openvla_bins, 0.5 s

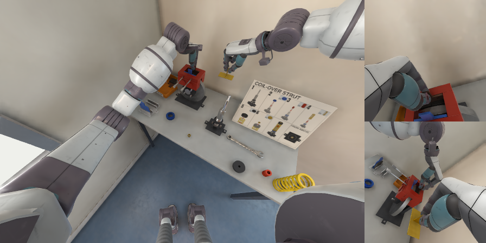R 231 -264 604, 4 29 96, -78 -59 21, 0, tips 22 48 153, 25 66 156, 9 55 83. L 68 -334 733, 15 47 87, -33 85 -41, 0, tips 21 -50 153, 25 -68 154, 9 -54 86. Base. Camera 717, 0 -54 -84

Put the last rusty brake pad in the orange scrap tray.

128 128 128 128 128 128 0 128 128 128 128 128 128 128 128 128 128 120 116 128 128 128 0 128 128 128 128 128 128 128 127 123 128 128 128
